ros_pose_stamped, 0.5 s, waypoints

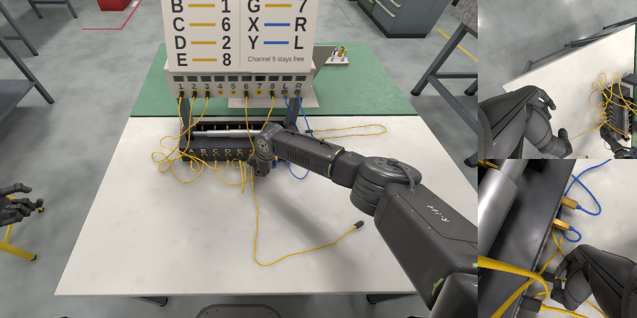R 590 -43 27, 31 65 -69, -20 -67 -72, 0, tips 11 31 91, 16 43 92, 6 38 52, -9 36 47, -18 35 42. L 359 440 238, 36 -92 -16, -1 -17 99, 23, tips 14 -15 91, 14 -64 92, 6 -37 62, -8 -34 55, -18 -33 50. Base. Head 0 53. Camera 125 2 675, 61 0 -80, 0 -100 0
right_pose: {position: {x: 0.5903, y: -0.0431, z: 0.0269}, orientation: {x: -0.908, y: 0.153, z: -0.105, w: 0.376}}
right_gripper: {position: 0.0000}
right_thumb: {thumb_x: 0.0106, thumb_y: 0.0310, thumb_z: 0.0905}
right_index: {index_x: 0.0159, index_y: 0.0433, index_z: 0.0918}
right_middle: {middle_x: 0.0058, middle_y: 0.0381, middle_z: 0.0522}
right_ring: {ring_x: -0.0087, ring_y: 0.0364, ring_z: 0.0467}
right_little: {little_x: -0.0182, little_y: 0.0349, little_z: 0.0425}
left_pose: {position: {x: 0.3594, y: 0.4396, z: 0.2376}, orientation: {x: 0.752, y: 0.116, z: 0.141, w: 0.633}}
left_gripper: {position: 0.0232}
left_thumb: {thumb_x: 0.0136, thumb_y: -0.0145, thumb_z: 0.0907}
left_index: {index_x: 0.0135, index_y: -0.0639, index_z: 0.0915}
left_middle: {middle_x: 0.0055, middle_y: -0.0367, middle_z: 0.0622}
left_ring: {ring_x: -0.0084, ring_y: -0.0341, ring_z: 0.0551}
left_little: {little_x: -0.0180, little_y: -0.0331, little_z: 0.0501}
base: {forward: 0.0000, left: 0.0000, turn_left: 0.000}
head: {pan: -0.002, tilt: 0.919}

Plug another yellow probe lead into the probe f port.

right_pose: {position: {x: 0.6055, y: -0.0445, z: 0.0321}, orientation: {x: -0.908, y: 0.153, z: -0.106, w: 0.376}}
right_thumb: {thumb_x: 0.0160, thumb_y: 0.0445, thumb_z: 0.0827}
right_index: {index_x: 0.0191, index_y: 0.0293, index_z: 0.0819}
right_ring: {ring_x: -0.0088, ring_y: 0.0366, ring_z: 0.0463}
right_little: {little_x: -0.0178, little_y: 0.0349, little_z: 0.0425}
left_pose: {position: {x: 0.3599, y: 0.4397, z: 0.2374}, orientation: {x: 0.753, y: 0.116, z: 0.141, w: 0.633}}
left_gripper: {position: 0.0237}
left_thumb: {thumb_x: 0.0132, thumb_y: -0.0137, thumb_z: 0.0914}
left_index: {index_x: 0.0135, index_y: -0.0643, index_z: 0.0915}
left_middle: {middle_x: 0.0055, middle_y: -0.0367, middle_z: 0.0623}
left_ring: {ring_x: -0.0086, ring_y: -0.0342, ring_z: 0.0543}
left_little: {little_x: -0.0178, little_y: -0.0331, little_z: 0.0496}
base: {forward: 0.0001, left: 0.0000, turn_left: 0.000}
